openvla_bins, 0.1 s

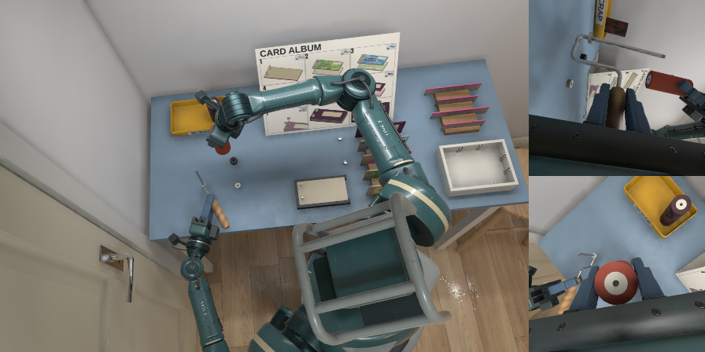R -132 -111 1211, -32 21 92, 37 -87 33, 44. L -156 72 1307, 22 -90 37, -8 -39 -92, 21. Base. Camera 2119, -7 -37 -93

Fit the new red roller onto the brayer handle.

115 137 126 128 126 125 80 128 128 128 128 128 128 1 128 128 128
